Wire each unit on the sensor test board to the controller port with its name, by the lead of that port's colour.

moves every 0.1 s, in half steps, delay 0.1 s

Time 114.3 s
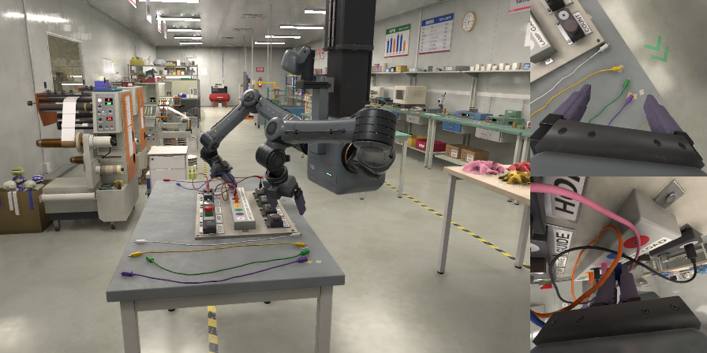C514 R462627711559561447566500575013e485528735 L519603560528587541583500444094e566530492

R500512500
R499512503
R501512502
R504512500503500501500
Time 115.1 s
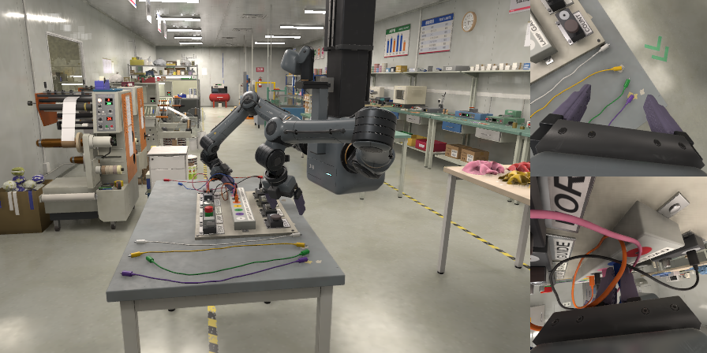C514 R462630711560559446566501575013e483531735 L519603560528587541583500444094e566530492

R509518504501498502500
R511522503506498510500
R511526503511500512500
R514528504516500507500
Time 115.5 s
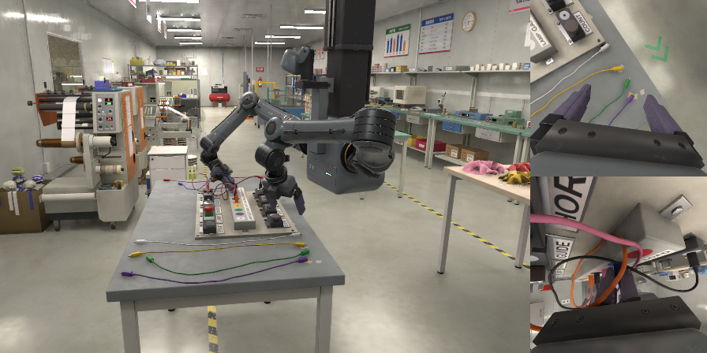C514 R462630711559560446566502575013e484531736 L519603560528587541583500444094e566530492

R514528504511500503500
R511526503504500500500
R507514501503500501500
R502500499505500504500
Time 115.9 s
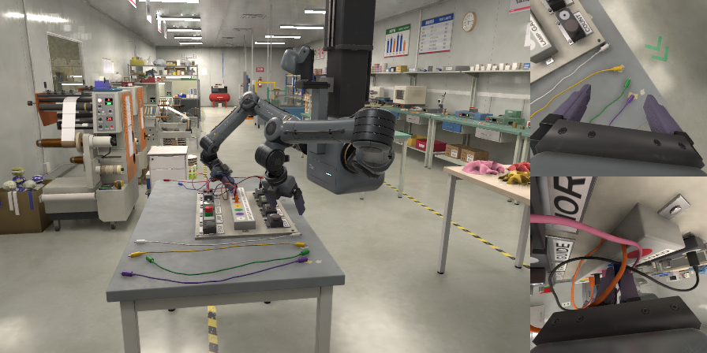C514 R462630711560560447566501575013e484531735 L519604560528587541583500444094e566530492

R500498500
R500498500
hold
hold
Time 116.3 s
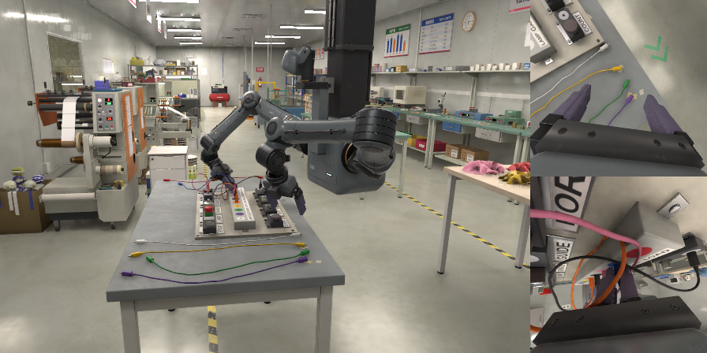C514 R462630711559562448566500575013e485530736 L519603560528587541583500444094e566530492

R500500500500500500511
hold
hold
hold
hold
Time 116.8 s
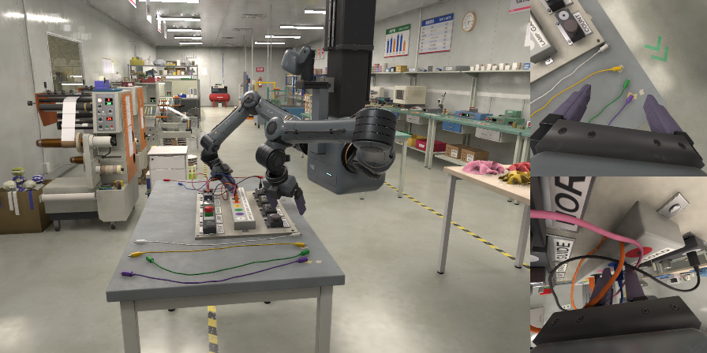C514 R462630711559562448566500575024e485530736 L519603560528587541583500444094e566530492

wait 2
R496492505500500500509
R490478508
R484458513
R482440517
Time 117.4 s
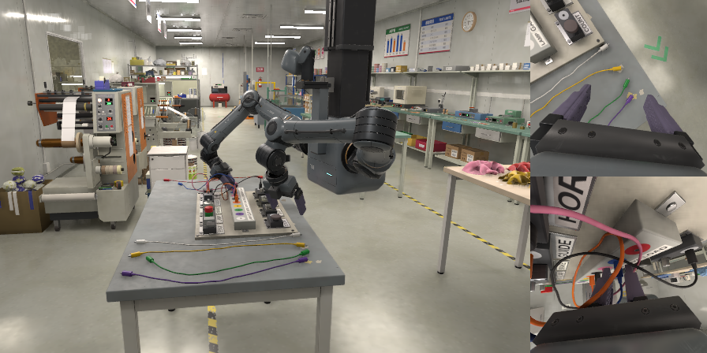C514 R461626712559562448566500575033e485527733 L519603560528587541583500444094e566530492

R477424520502500503500
R473418522507500508500
R471424525513498516500
R469436526520498523500
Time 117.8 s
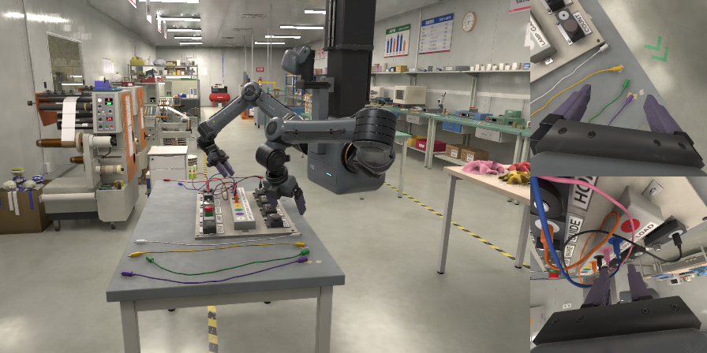C514 R455610717555567450566501575033e488515726 L519603560528587541583500444094e566530492

R464456529524500528500
R461476533524500528500
R454492537524498528500
R449502540525498529500
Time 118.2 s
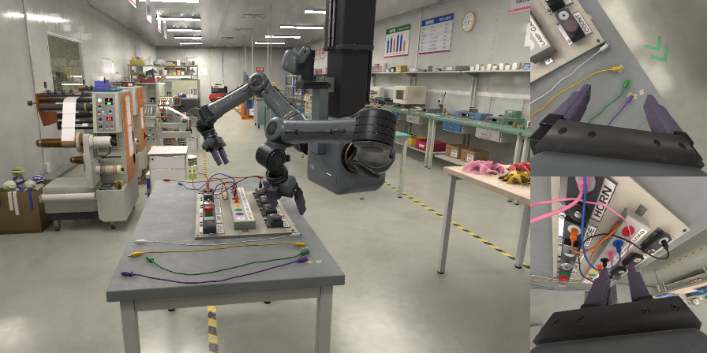C514 R447601724540585464565501576033e494508726 L519603560528587541583500444094e566530492

R446504544524500530500
R446504544524500530500
R446504544525498529500
R446502544525500529500
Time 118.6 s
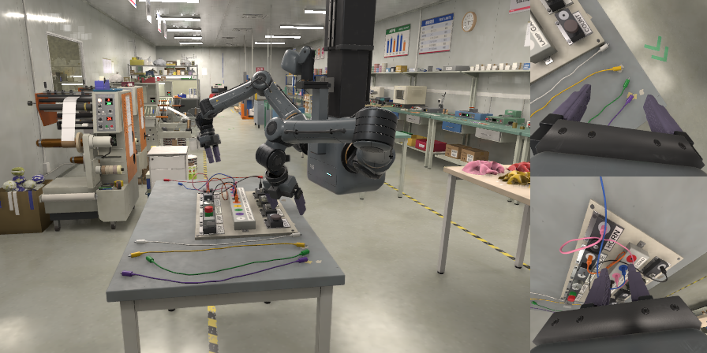C514 R435602733519596482565502576033e498507728 L519603560528587541583500444094e566530492

R445502545525500529500
R445504545525498529500
R446510544524498530500
R446518544525500532500
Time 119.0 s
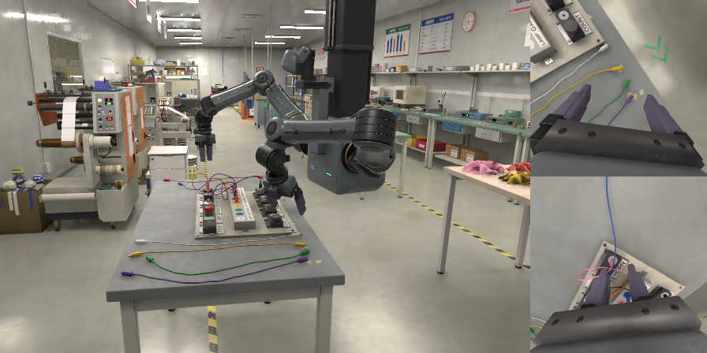C514 R423603743497600501564501577033e499507730 L519603560528587541583500444094e566530492

R446526544526500531500
R445532542525500529500
R445540542525500529500
R446546544525498529500
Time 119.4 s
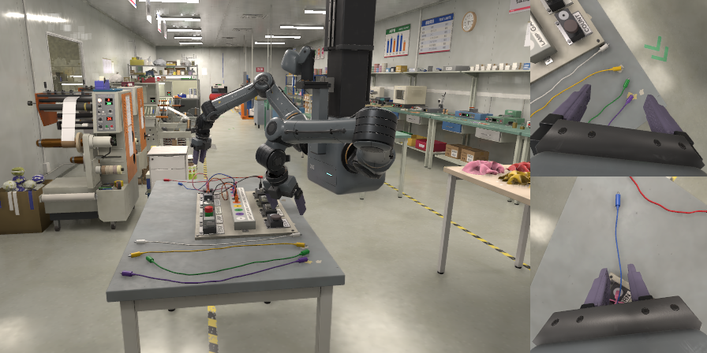C514 R411608753475595520564501577033e497511733 L519603560528587541583500444094e566530492

R450550542524498530500
R453550540524500530500
R459544534526500531500
R464538527526498531500
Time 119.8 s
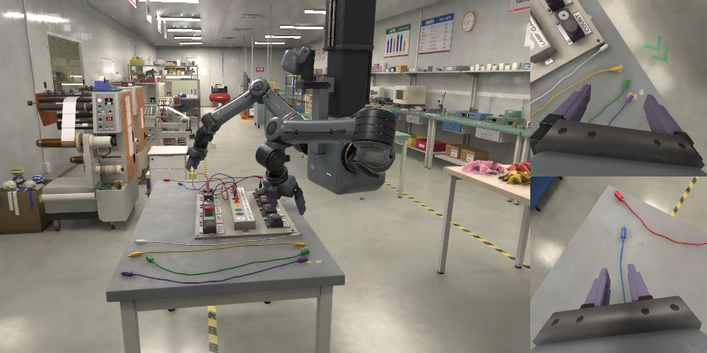C514 R400619762454581536563501578033e492519736 L519603560528587541583500444094e566530492

R475532521524498528500
R484524516520500523500
R492518507513500516500
R497510502507500508500
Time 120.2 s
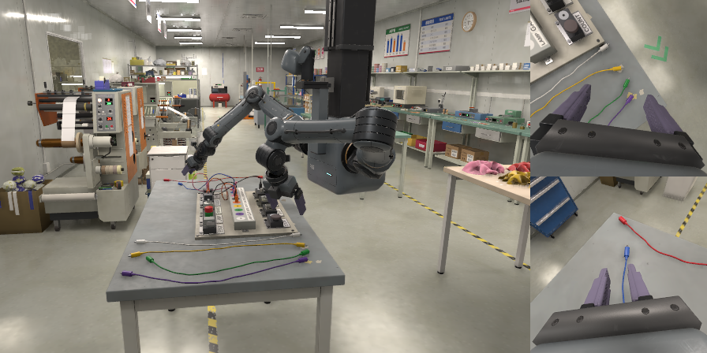C514 R395625766440564548562500578033e488525737 L519603560528587541583500444094e566530492

hold
R500502500
hold
hold
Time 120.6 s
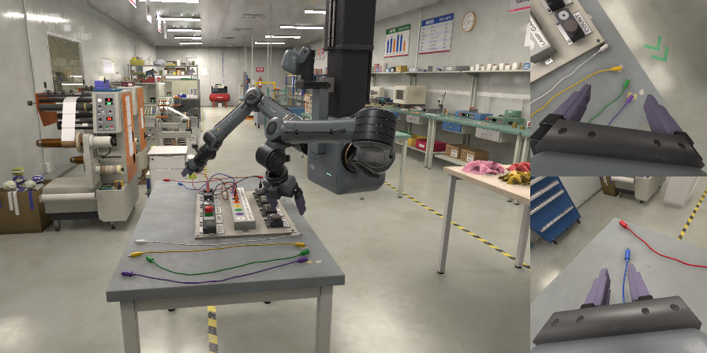C514 R394625766439562549562500578033e488526737 L519603560528587541583500444094e566530492

R501490502
R501474502
R500456500
R499444498
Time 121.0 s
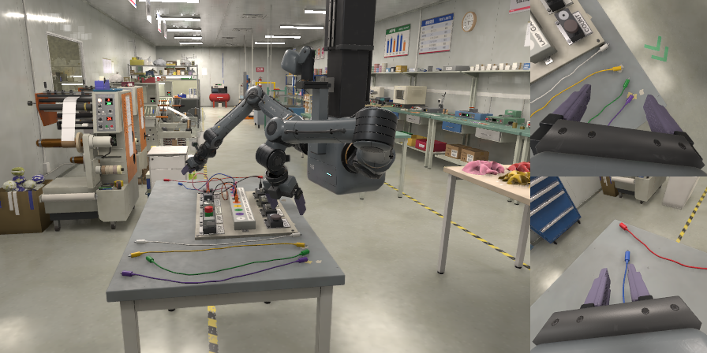C514 R394620766439562549562500578033e490523737 L519603560528587541583500444094e566530492

R500440500
R500442500
R500452500
R500468500e511480491
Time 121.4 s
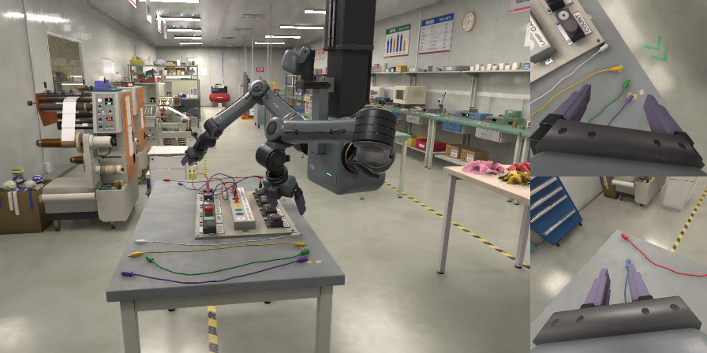C514 R394608766439562549562500578033e495516736 L519603560528587541583500444094e566530492

R500484500e505488493
Re501496497
R500500500
hold
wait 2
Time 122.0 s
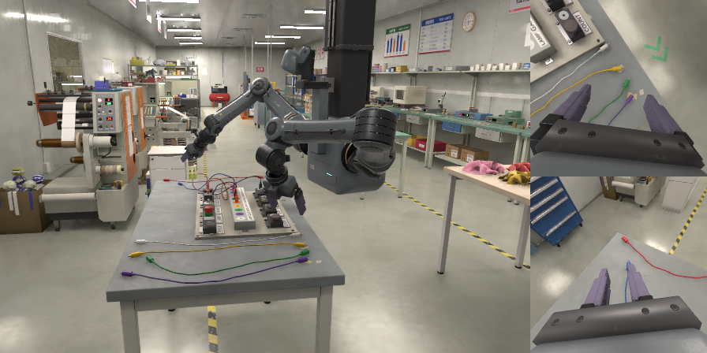C514 R394606766439562549562500578033e496515735 L519603560528587541583500444094e566530492

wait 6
R500496500 L500496500
R500488500e501486502 L500488500e500486500
R500474500e501472502 L500474500e500472500
R498462501e500462500 L498462501e500462500
R500454500e504456500 L500454500e501458502
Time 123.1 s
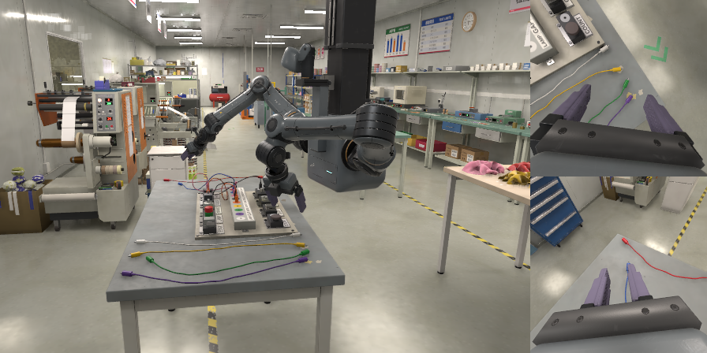C514 R394601766439562549562500578033e496509735 L519599560528587541583500444094e566525492

R500450500e504454500 L500450500e501456502
R500456500e502456499 L500454500e500458500
R500456500e502458499 L500458500e500458500
R500460500e500460500 L500462500e500460500
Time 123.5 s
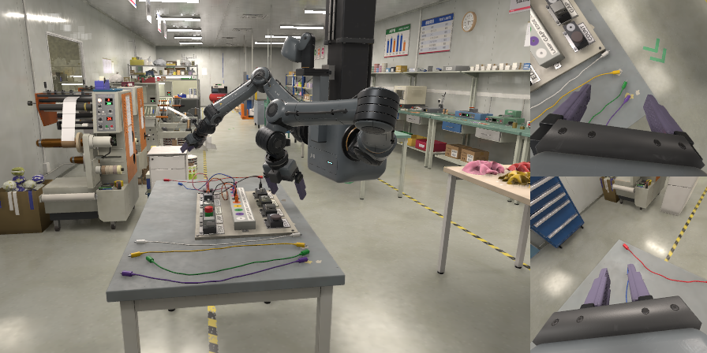C514 R394591766439562549562500578033e496500735 L519588560528587541583500444094e566515492

R500460500e500460500 L500460500e500460500
R500460500e500460500 L500460500e500460500
R500462500e500460500 L500462500e500462500
R500462500e500460500 L500462500e500462500
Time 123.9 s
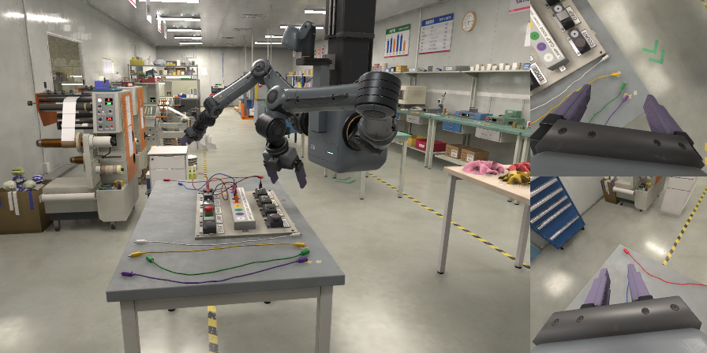C514 R394582766439562549562500578033e496491734 L519579560528587541583500444094e566506492

R500462500e500462500 L500462500e500462500
R500464500e500462500 L500464500e500462500
R500466500e498462501 L500466500e499462498
R500472500e497464502 L500472500e497464499
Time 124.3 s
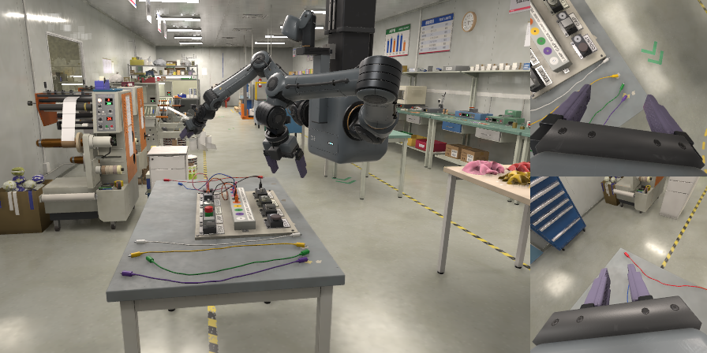C514 R394573766439562549562500578033e496482734 L519571560528587541583500444094e566498492

R500484500e497478502 L500484500e497478499
Re500494500
hold
hold
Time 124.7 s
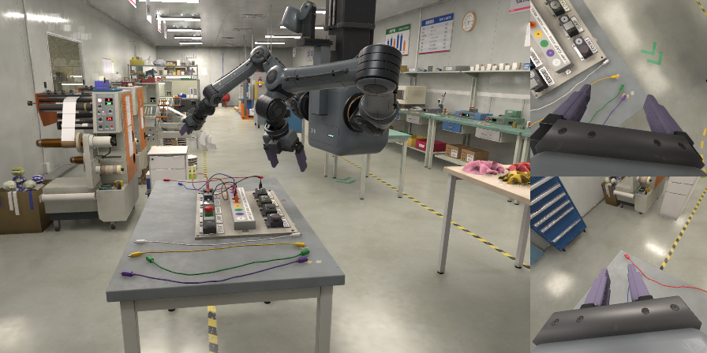C514 R395571766439562549562500578033e496480735 L519568560528587541583500444094e566495492

hold
hold
B500500504
B500500515
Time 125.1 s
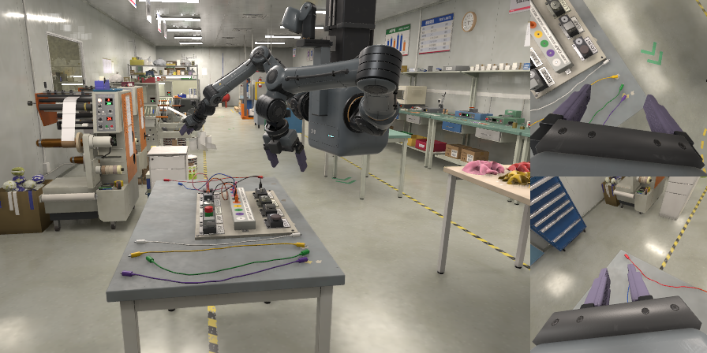C514 R394571766439562549562500578033e495480734 L519568560528587541583500444094e566495492

B500500531
B500500546
B500500558
B500500565
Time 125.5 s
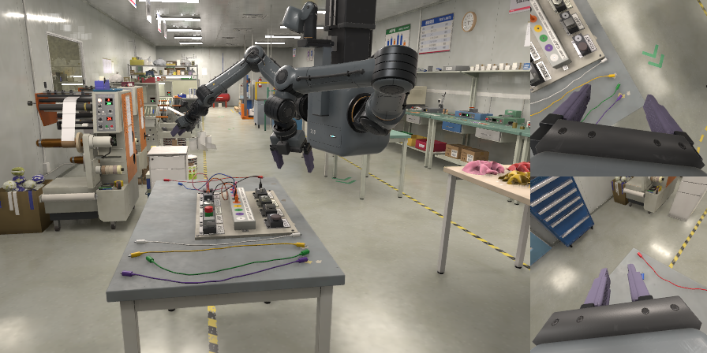C514 R380571746434562542553500585033e482480723 L527568554523587544589500454094e584495492

R500500500 B500500568
B500500567
B500500560
B500500551
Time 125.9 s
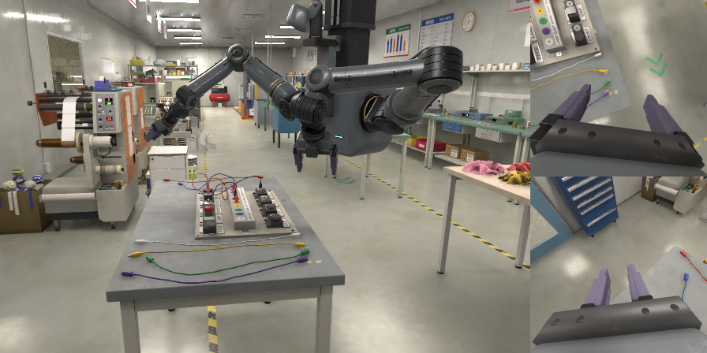C514 R361571704427562528535500594033e465480703 L543568546514587548596500473094e611495497

B500500538
B500500523
hold
hold
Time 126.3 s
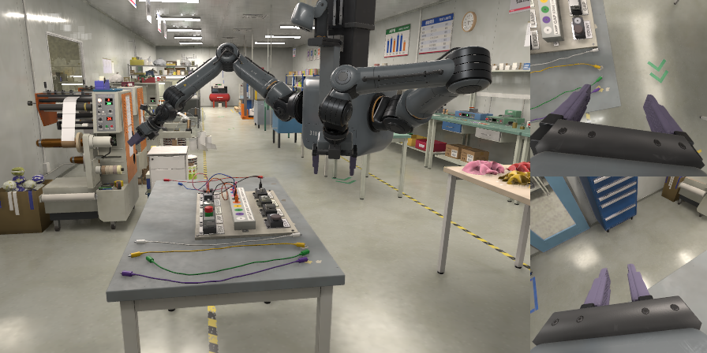C514 R354571681424562520525499597033e459480694 L552568544509587549599500483094e622495501

B500500500
E488495
E466486
E444478
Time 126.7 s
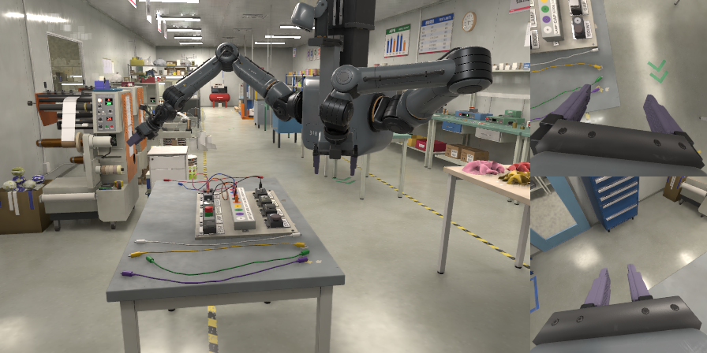C514 R354571682424562520525500597033e459480694 L552568544509587549599500483094e622495501

E438476
E454482
hold
hold
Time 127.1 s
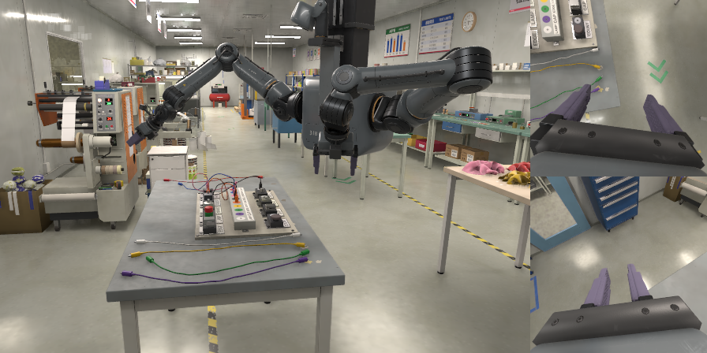C514 R354571682424562520525500597033e459480694 L552568544509587549599500483094e622495501

hold
hold
hold
hold
R503500507500504500500
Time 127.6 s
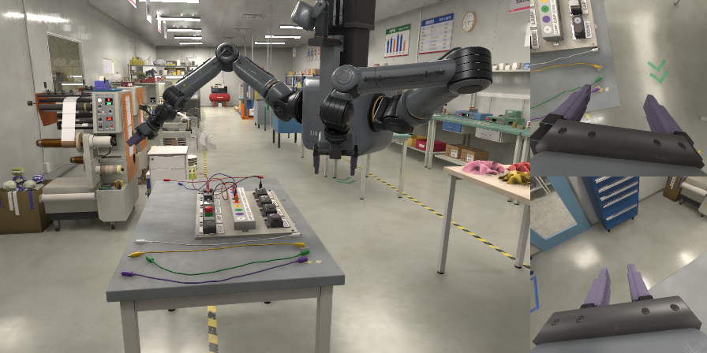C514 R354571682424562520525500597033e459480694 L552568544509587549599500483094e622495501

R505500518501506502500
R508500533501510502500
R513500551501514502500
R517500566503516501500
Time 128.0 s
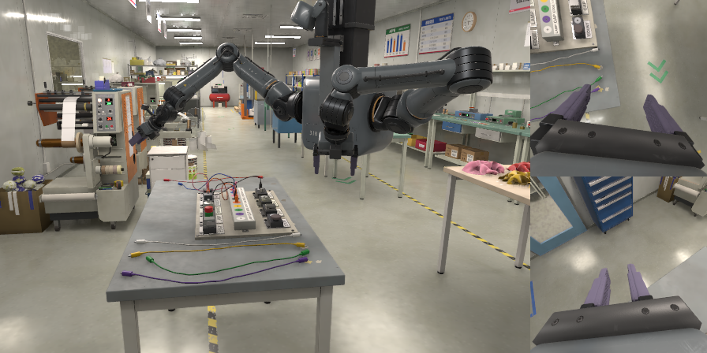C514 R356570689425561526533500595033e460479696 L552568544509587549599500483094e622495501

R521502582503516501500
R523508594501514504500e519496527
R526518601501514504500e517500528
R529528603501514502500e511508528
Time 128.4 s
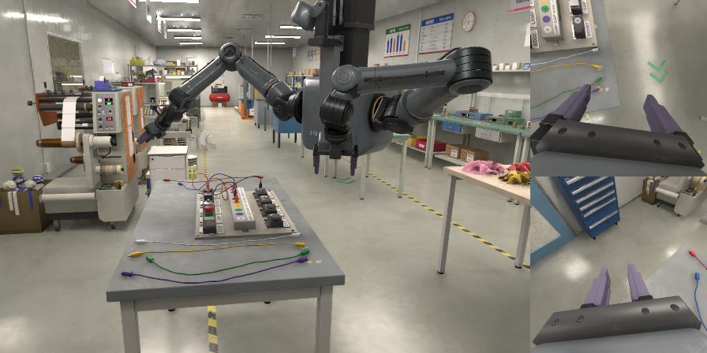C514 R361573709428559535543499590033e464479702 L552568544509587549599500483094e622495501

R527538599501514502500
R526548595503514501500
R524556591503514501500
R523562588501514502500
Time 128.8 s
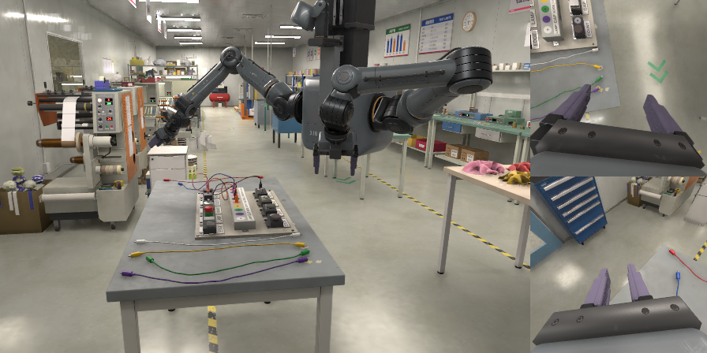C514 R367583730431558544553499585033e464484708 L552568544509587549599500483094e622495501

R523566581501512502500
R521572578501512502500
R521574578501512502500
R523576577503510501500
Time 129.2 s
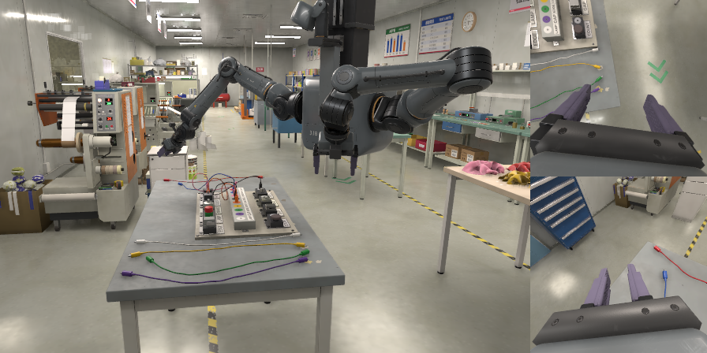C514 R371599748435557550560499580033e461496713 L552568544509587549599500483094e622495501

R522576575503510503500
R520574574501510504500
R520574576501512502500
R521574578501512502500
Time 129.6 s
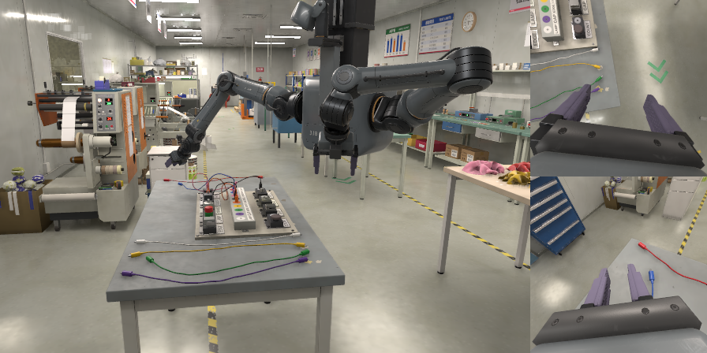C514 R376615765438555556567499574033e459511718 L552568544509587549599500483094e622495501

R522572575501512502500
R522568569501514502500
R518562559501514502500
R513552544501514502500
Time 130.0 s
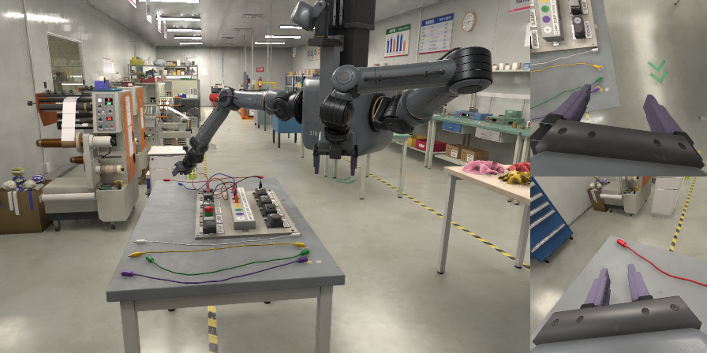C514 R381631781444554562574500567033e460529722 L552568544509587549599500483094e622495501

R509538529501512502500
R503526514501508502500
R501516504
hold
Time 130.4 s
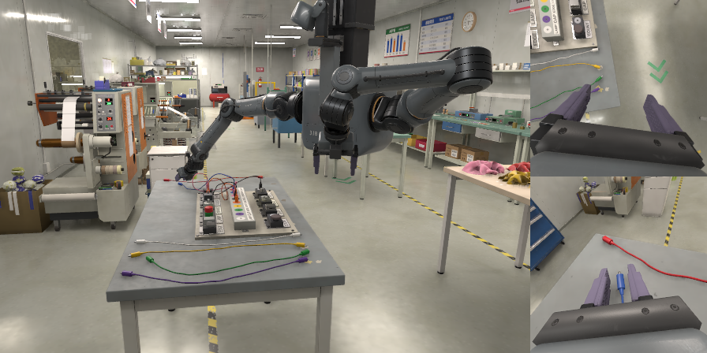C514 R382637785447553566578500562033e462538723 L552568544509587549599500483094e622495501

R500500500
hold
hold
R499516496502502499500
R498528494
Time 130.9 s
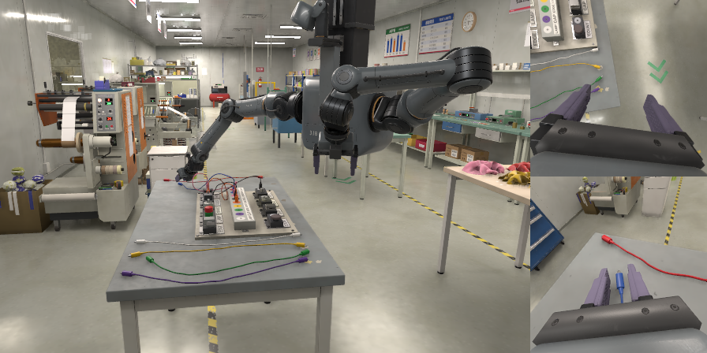C514 R382639785447553567578500562033e462540723 L552568544509587549599500483094e622495501

R500528496
R502518499
R500508500
hold
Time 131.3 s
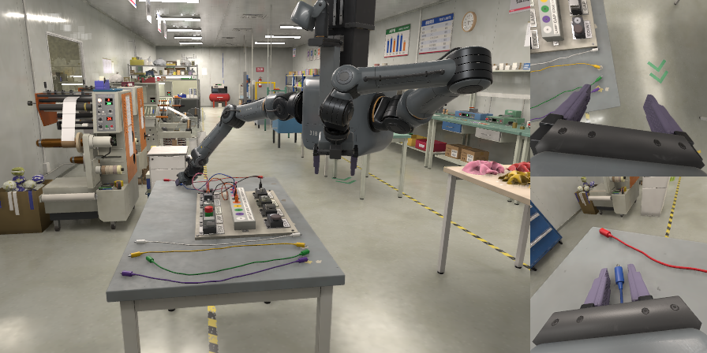C514 R382643784448553567579500562033e463544723 L552568544509587549599500483094e622495501

hold
R500502500500500500467
hold
hold
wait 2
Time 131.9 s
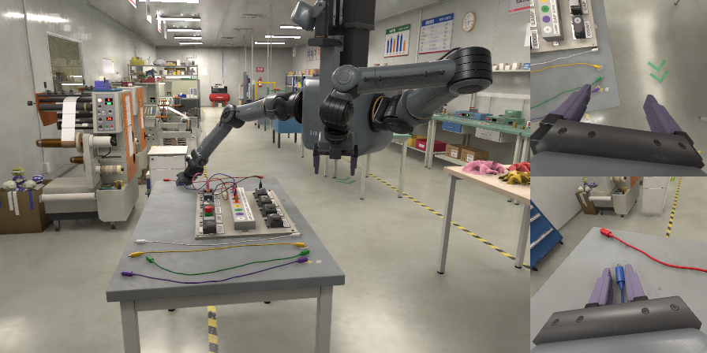C514 R382643784447552567578500562014e463545723 L552568544509587549599500483094e622495501

hold
hold
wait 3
R502496499
R503490497499500498500
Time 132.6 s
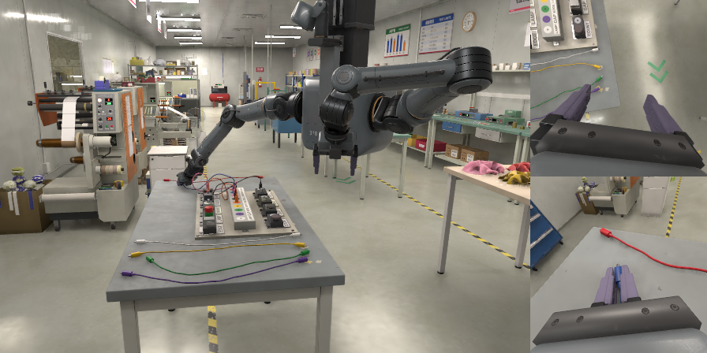C514 R382643784448553567579500562013e463544723 L552568544509587549599500483094e622495501

R504476488493496492500
R510464475488494485500
R517448461486494480500
R524440446482492475500
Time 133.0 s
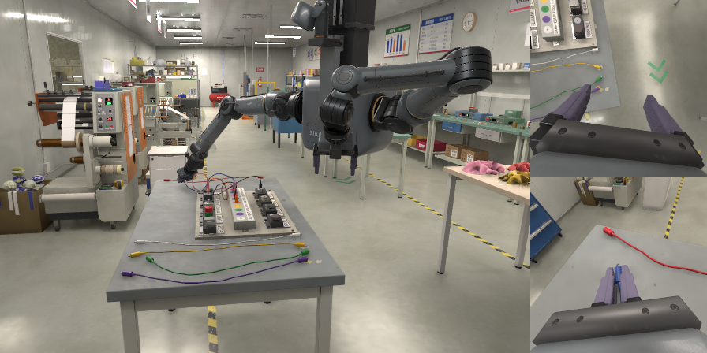C514 R384635778451562561576497565013e460529722 L552568544509587549599500483094e622495501

R531436435481492473500
R535434429482494475500
R538434426482494475500
R537434424483494477500e510402464
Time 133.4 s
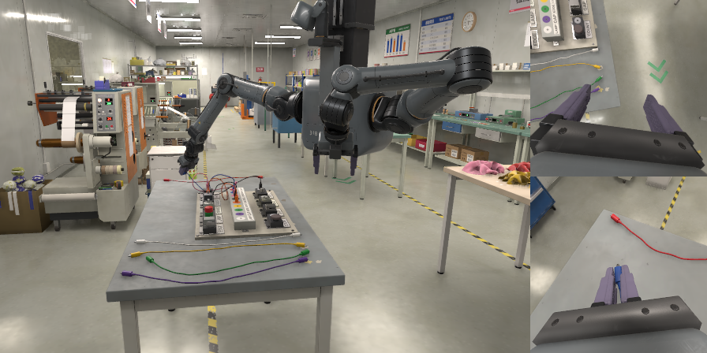C514 R392621763461578549571492570013e460504716 L552568544509587549599500483094e622495501

R538438421483494477500
R539442417482492475500
R540448414482492475500
R542454409482492475500
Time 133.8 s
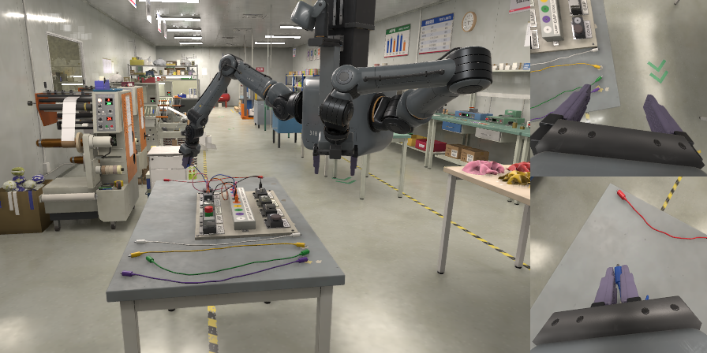C514 R400608746473589536565489575013e464486709 L552568544509587549599500483094e622495501

R545466404481492473500
R546476401479490472500
R548486400478490470500e509472479
R549494400479492472500e501482480
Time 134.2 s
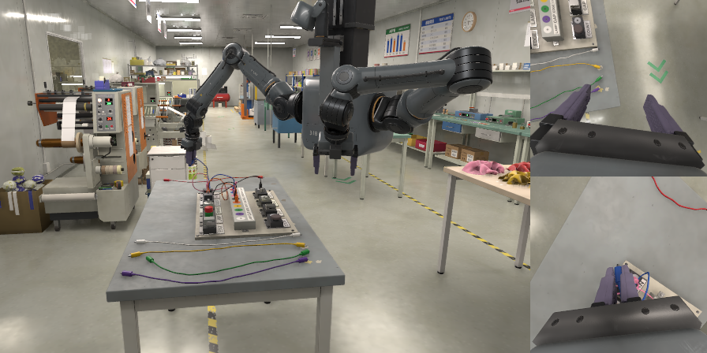C514 R411602724491597521558488581013e468477704 L552568544509587549599500483094e622495501

R549500400479492472500e499490485
R549502400479490472500e496498489
R549500400479490472500e494500490
R548498402479492472500
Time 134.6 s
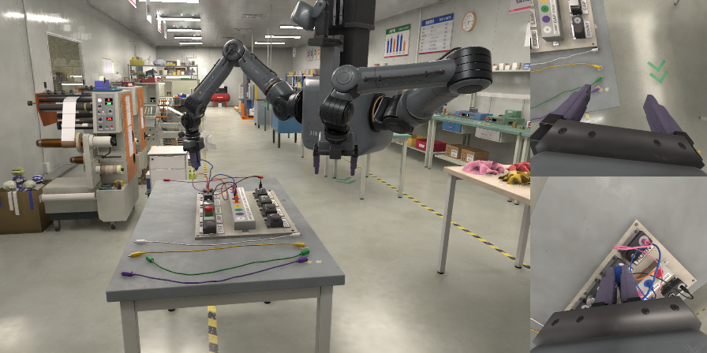C514 R422602703511599506550490586013e467475701 L552568544509587549599500483094e622495501

R545500406479492472500
R544502413480490471500
R540508425480490471500
R533518436479492472500
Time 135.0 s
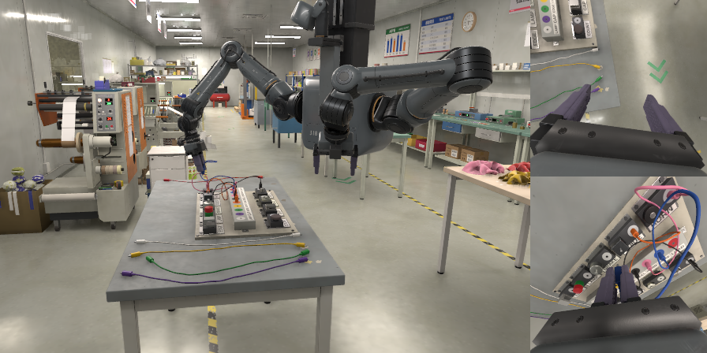C514 R431603683532594492541493591013e463478700 L552568544509587549599500483094e622495501

R525536454479492474500
R518552469483494477500
R510568481488496485500
R503574492493498494500
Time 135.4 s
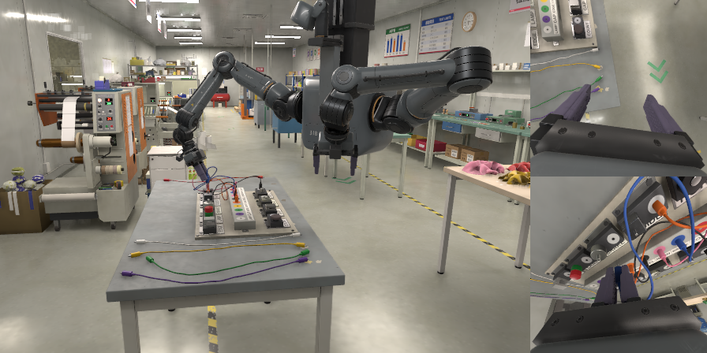C514 R436614676548586483536499593013e454492700 L552568544509587549599500483094e622495501

R502570499
R500558500500500500500
R500540500e486528491
R500524500
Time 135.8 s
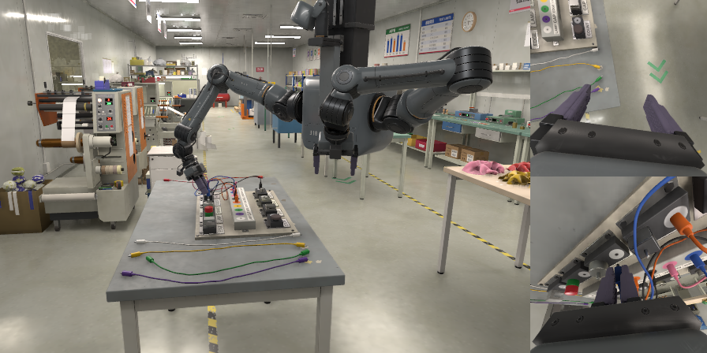C514 R436626675549585482536499593013e450502699 L552568544509587549599500483094e622495501

R498510501
hold
hold
hold
R500506500499500496500
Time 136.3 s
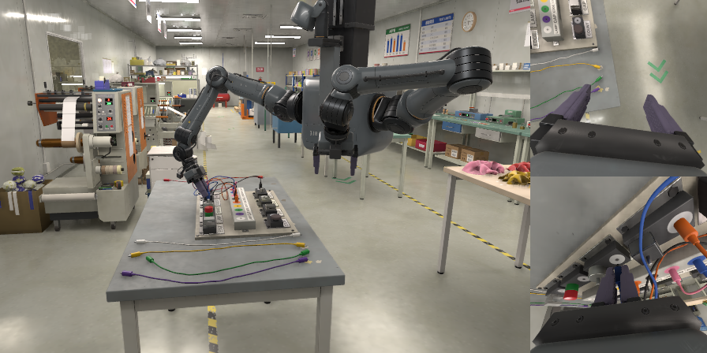C514 R436628675549585482536499593013e449503699 L552568544509587549599500483094e622495501

R500514500498500494500
R500514500
R500512500
R500510500
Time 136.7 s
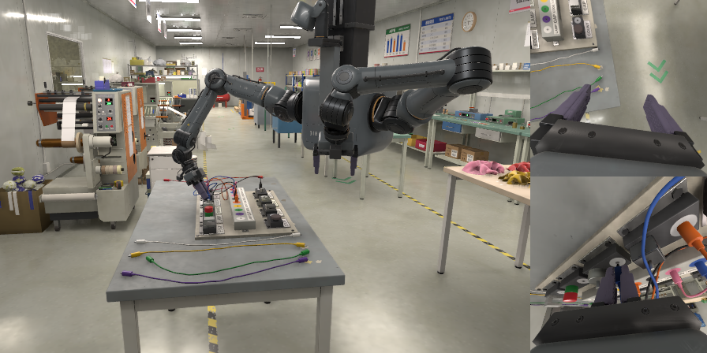C514 R436630675551584481536499593013e448506698 L552568544509587549599500483094e622495501

R501512502
R503512501
R504512500
R507512502501500502500
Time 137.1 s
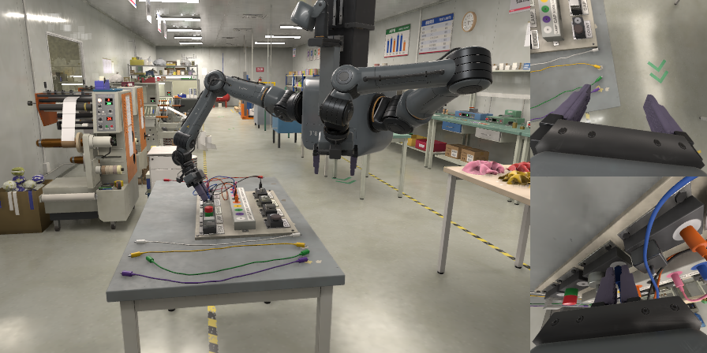C514 R436632675551584481536499593013e447507698 L552568544509587549599500483094e622495501

R510514503
R508516505500500496500
R507518506499500492500
R509518507498500501500
